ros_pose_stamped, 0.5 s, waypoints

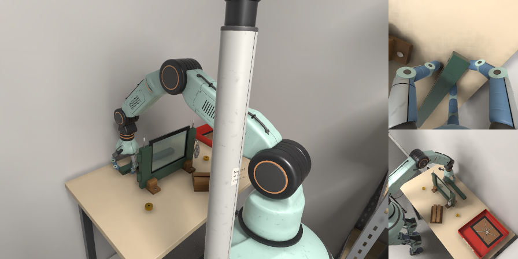R 547 219 777, -1 0 -100, 96 27 -1, 60, tips 0 -38 146, 33 19 147, -33 19 146. Base. Camera -319 446 1450, 75 -48 -46, -49 -87 11
pose: {position: {x: 0.5467, y: 0.2187, z: 0.7767}, orientation: {x: -0.604, y: -0.797, z: 0.001, w: 0.003}}
gripper: {position: 0.0601}
thumb: {thumb_x: 0.0000, thumb_y: -0.0377, thumb_z: 0.1464}
index: {index_x: 0.0333, index_y: 0.0192, index_z: 0.1466}
middle: {middle_x: -0.0329, middle_y: 0.0190, middle_z: 0.1464}
base: {forward: 0.0000, left: 0.0000, turn_left: 0.000}

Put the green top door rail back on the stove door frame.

pose: {position: {x: 0.5466, y: 0.2187, z: 0.7769}, orientation: {x: -0.604, y: -0.797, z: 0.001, w: 0.003}}
gripper: {position: 0.0055}
thumb: {thumb_x: 0.0000, thumb_y: -0.0107, thumb_z: 0.1379}
index: {index_x: 0.0020, index_y: 0.0014, index_z: 0.1331}
middle: {middle_x: -0.0022, middle_y: 0.0008, middle_z: 0.1337}
